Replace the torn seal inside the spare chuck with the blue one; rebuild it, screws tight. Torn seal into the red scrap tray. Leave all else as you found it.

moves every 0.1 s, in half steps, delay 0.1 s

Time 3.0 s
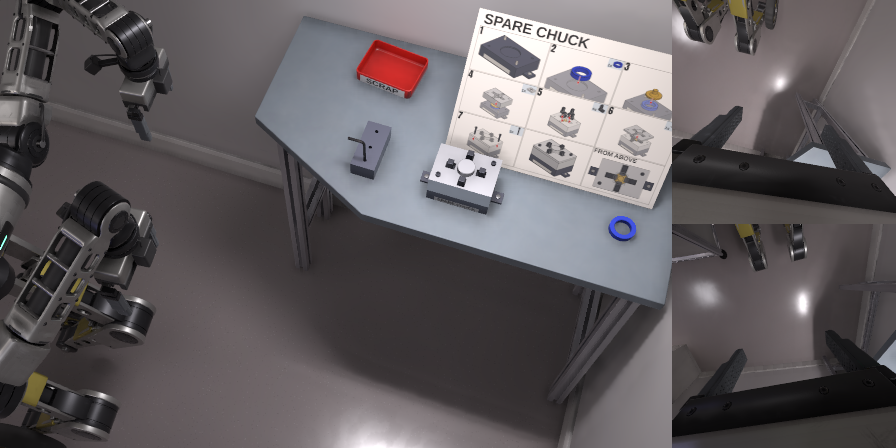C562 R418790382500600500524500597110e377768332 L410816479500600500524500597110e359780527

hold
R500494500 L500494500
R500482500e500482500 L500482500e500482500
R500466500e501466498 L500466500e500466500
R500454500e499456502 L500456500e500456500
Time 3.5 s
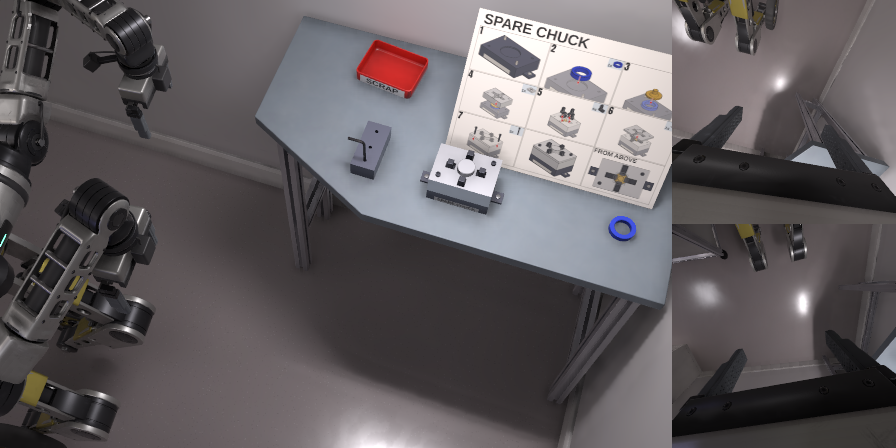C562 R418786382500600500524500597110e377764332 L410811479500600500524500597110e359776527

R500452500e498456504 L500452500e499454497
R500454500e498458504 L500454500e499456497
R500460500e499462502 L500460500e500460500
R500464500e501464498 L500464500e500464500
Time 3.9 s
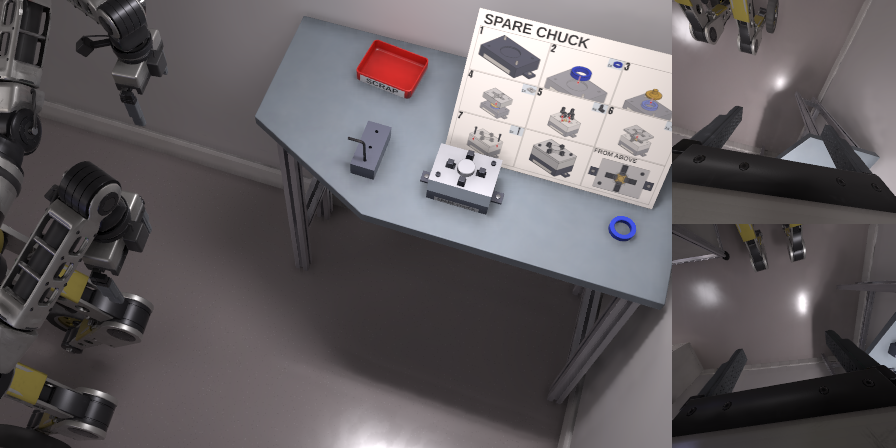C562 R418776382500600500524500597110e377755333 L410801479500600500524500597110e359766526

R500464500e501462498 L500464500e500462500
R500470500e501464494 L500470500e501466503
R500484500e502476492 L500482500e503480504
L500496500
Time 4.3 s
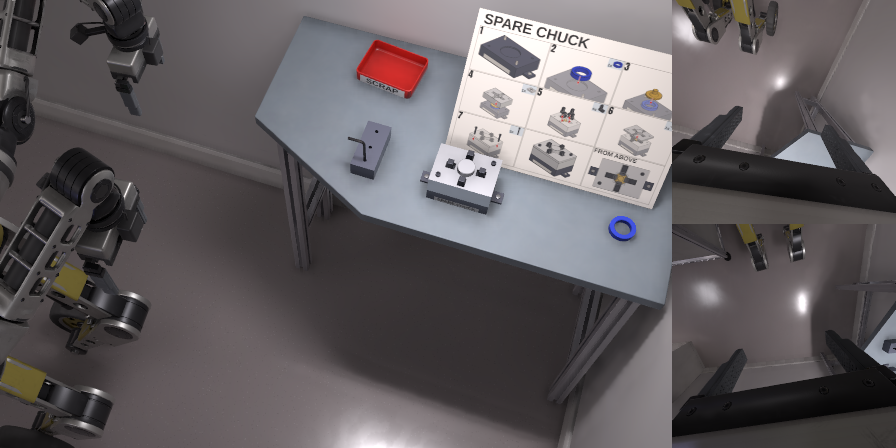C562 R418770382500600500524500597110e377749333 L410795479500600500524500597110e359760526

hold
hold
hold
hold
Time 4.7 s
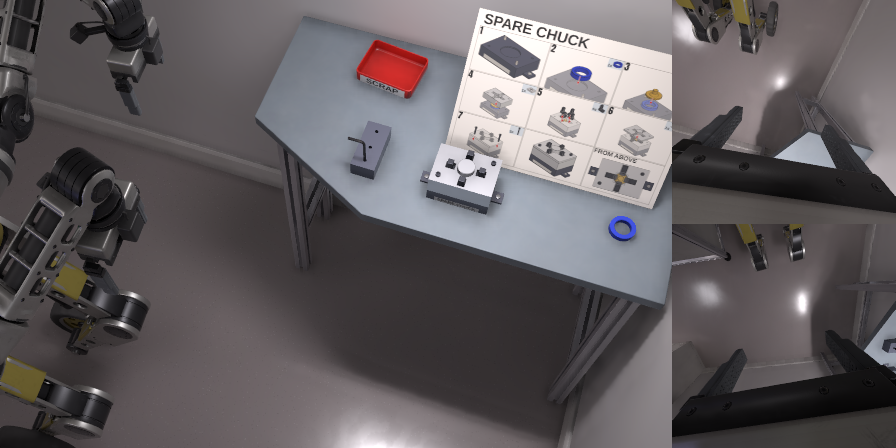C562 R418770382500600500524500597110e377748332 L410795479500600500524500597110e360759527

B503500499
B511500497
B522500495
B532500493
B540500490
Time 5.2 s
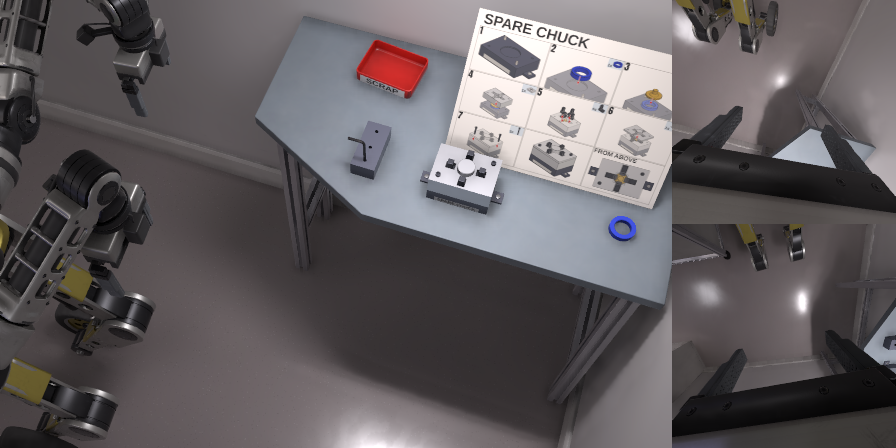C562 R422770380500600500524500597110e381748331 L415795477500600500525500597110e365759525

B548499488
B554499487
B559499485
B563499484
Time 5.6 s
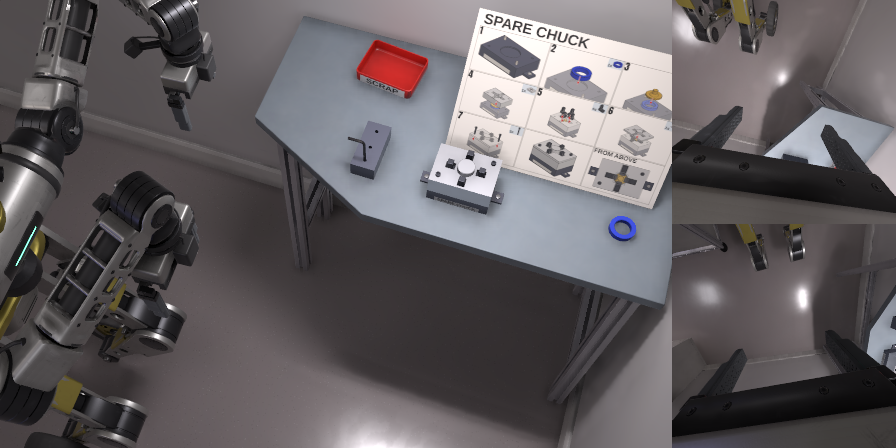C562 R445770369500600500528500596110e404748321 L441795467500600500529500596110e397759516

B566499484
B566499484
B565499484
B562499485
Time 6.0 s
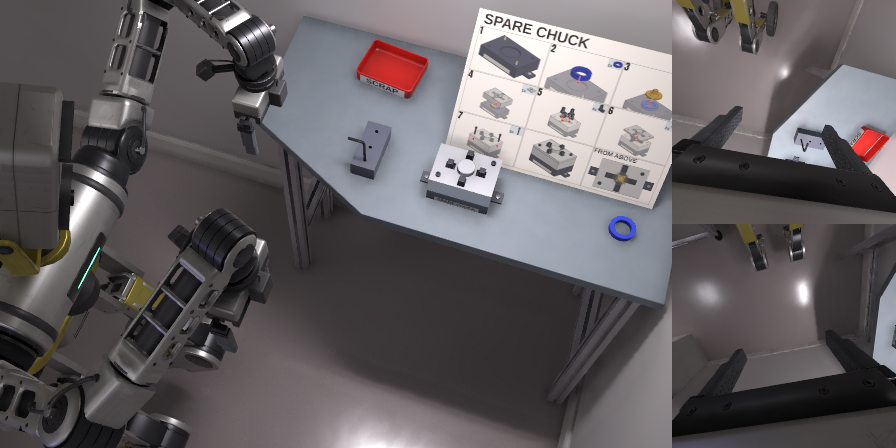C562 R471770355500600500533500594110e428748309 L472795453500600500533500594110e431759504

B558499486
B553500487
B546500488
B538500490
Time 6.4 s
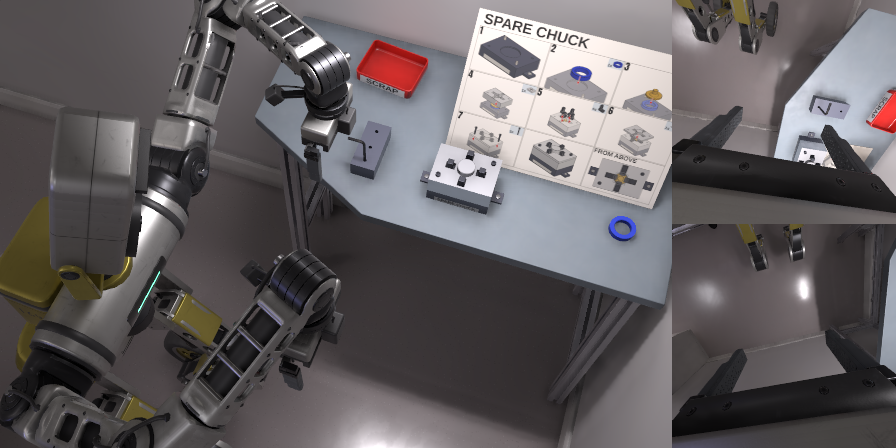C562 R491770344500600500537500593110e443748301 L496795441500600500537500593110e452759496

B529499493
B520500495
B510500497
B503500501
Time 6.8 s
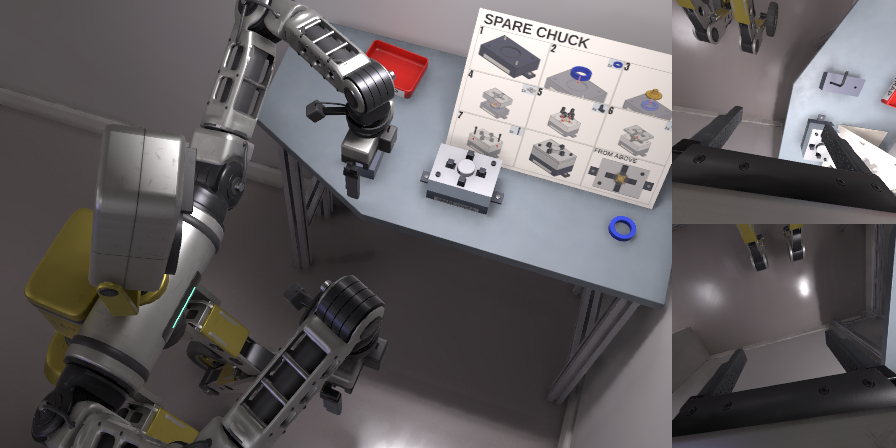C562 R502770336500600500539500592110e454748294 L510795434500600500539500592110e468759489

B500500507
B501500513
B504500519
B506500526
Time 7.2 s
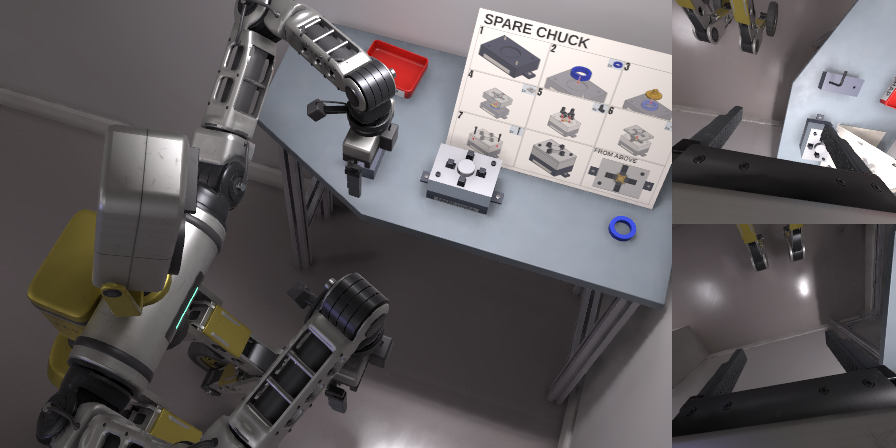C562 R504770338500600500537500593110e456748295 L509795435500600500537500593110e466759490

R502500501 L500500500 B506500532
L499500502 B507500538
B508500543
B509501548
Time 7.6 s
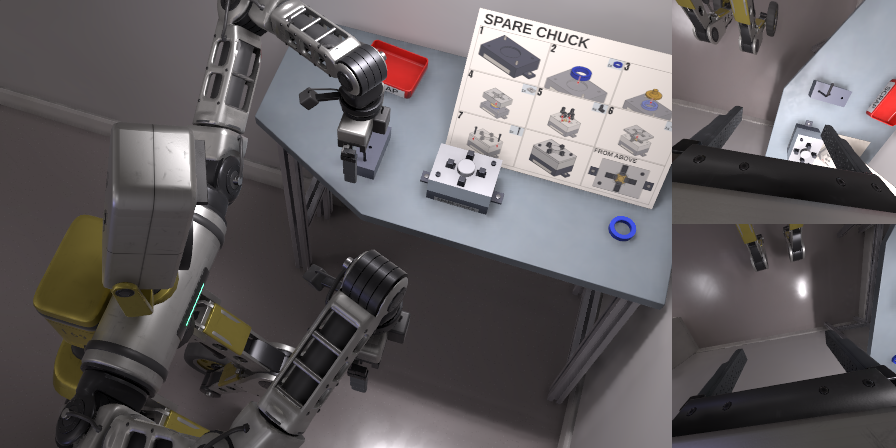C562 R511770348500600500527500596110e470748300 L505795445500600500527500596110e455759495

B509501554
L499500502 B510501559
B511500563
B512500566
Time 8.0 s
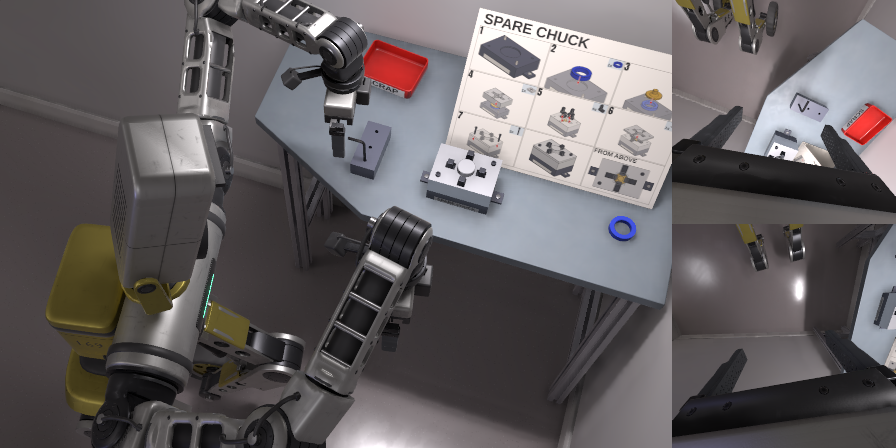C562 R518770362500600500512500599110e483748308 L498795457500600500512500599110e442760499

B512501570
R499500502 B513501574
L499500502 B513501577
B514501578
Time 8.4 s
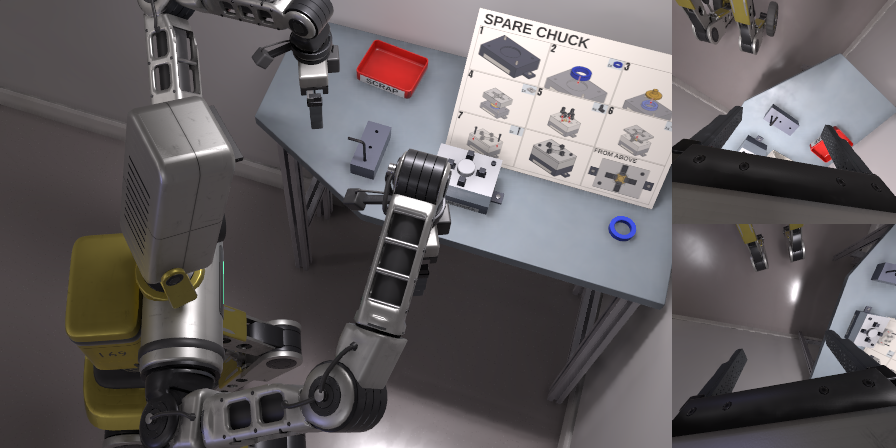C562 R525770387500600500487500599110e507748328 L482795474500600500487500599110e415760501

B514501580
B514501582
B514501583
B515501582
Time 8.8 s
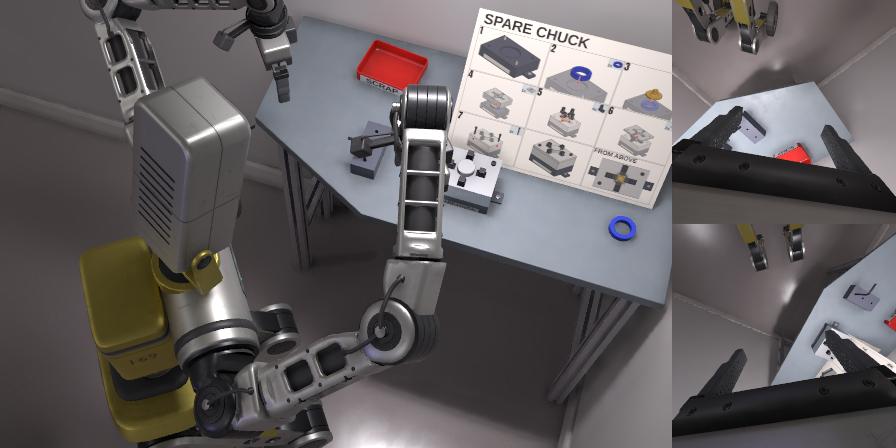C562 R526770410500600500466500594110e519748346 L465795486500600500466500594110e397760498

B515501582
B514501582
B514501581
B514501579
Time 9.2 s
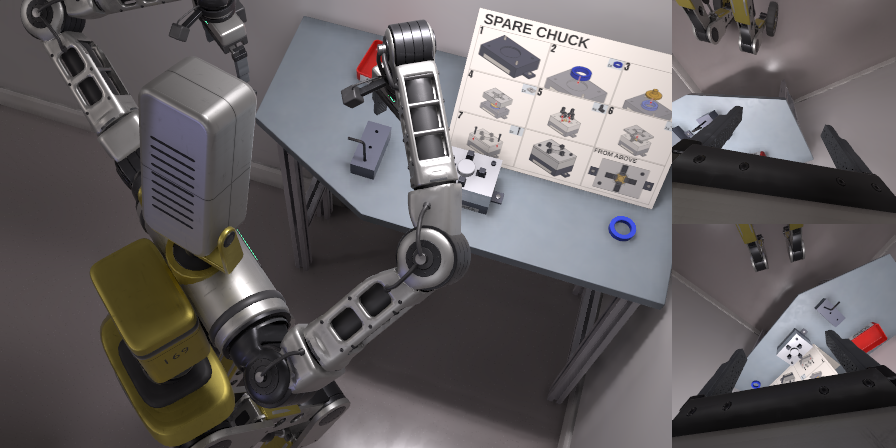C562 R520770439500600500441500580110e532748379 L440795495500600500441500580110e368760485

B513501576
B513501574
B512501571
B512501567
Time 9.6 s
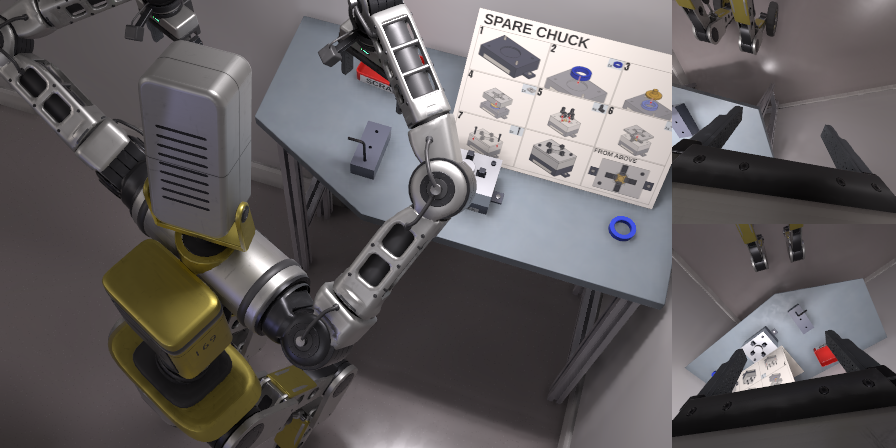C562 R509770461500600500423500564110e535748406 L418795496500600500423500564110e351760471

B511501563
B510501559
B509500555
B509500550
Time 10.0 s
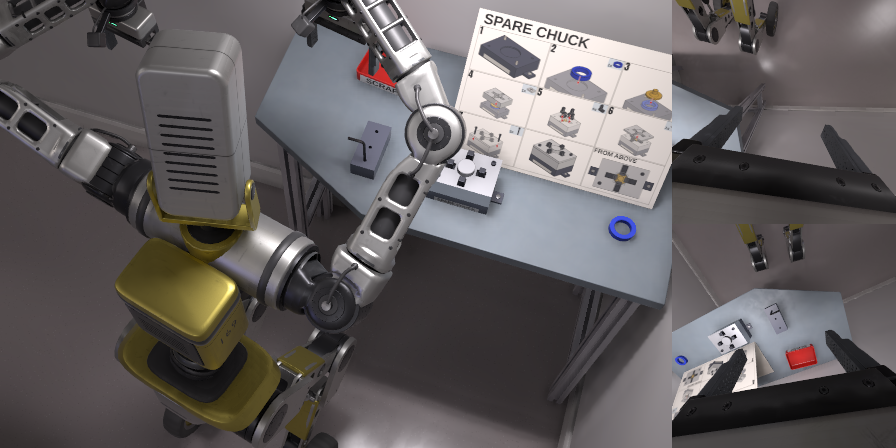C562 R497770475500600500414500550110e533748422 L402795495500600500414500550110e341760460

B508500544
L502500501 B507500538
B506500532
R503500499 B505500526
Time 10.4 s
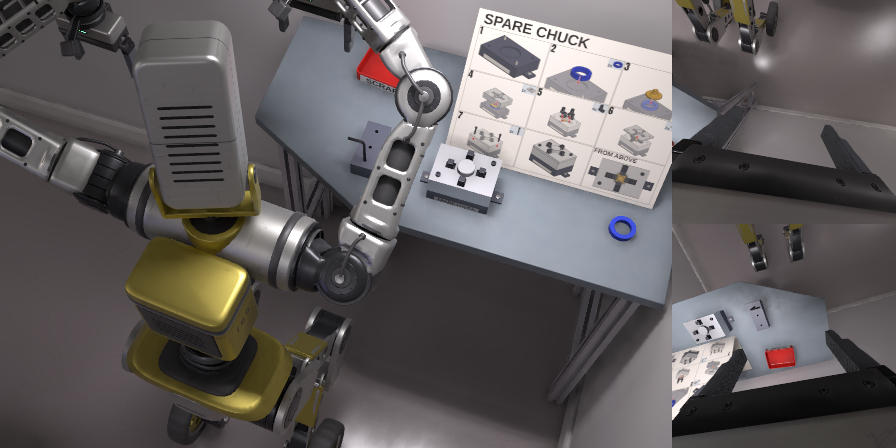C562 R486770486500600500407500536110e529748440 L388795490500600500407500537110e334759446

B503500520
B502500514
L502500501 B501500508
L502500501
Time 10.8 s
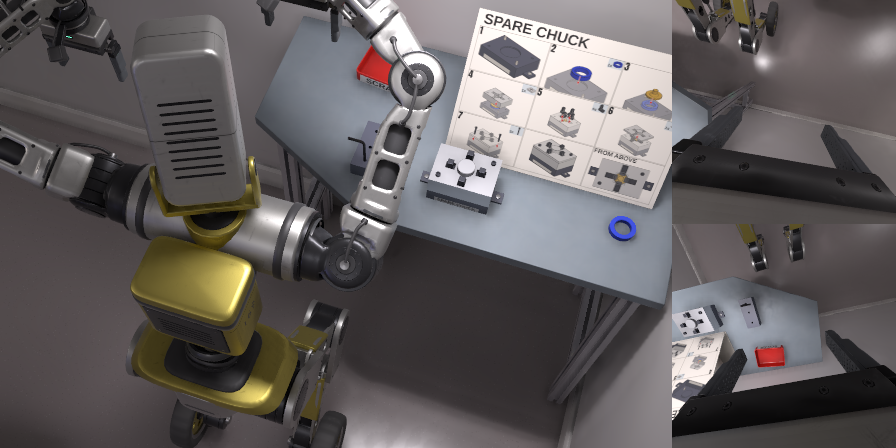C562 R481770489500600500405500531110e527748444 L384795488500600500405500532110e332759442

hold
hold
hold
R507510495500510500496e512494490
R513524489500526500485e525488477
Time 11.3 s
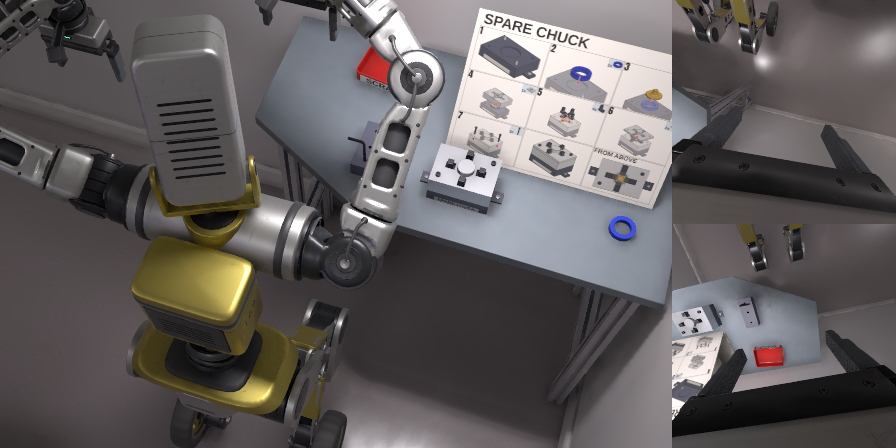C562 R481770489500600500405500532107e528747444 L383795488500600500405500531110e332759442

R525542479500546500500e540476458
R536558469500566500485e552476444
R547574461500584500500e564490443
R554586458499594502484e566504447
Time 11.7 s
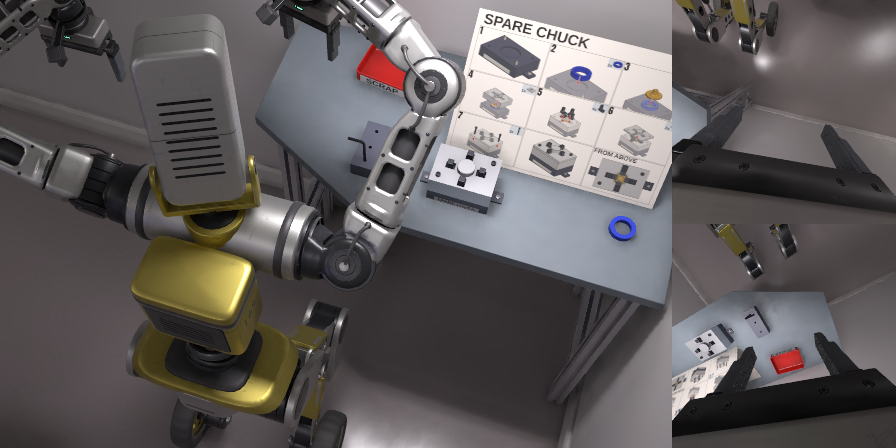C562 R486779485501600500421500561080e536744436 L383795488500600500405500531110e332759442

R554590456499598502500
R554588454500600500486
R553586455500598500500e548512451
R548584460500590500496e539512455
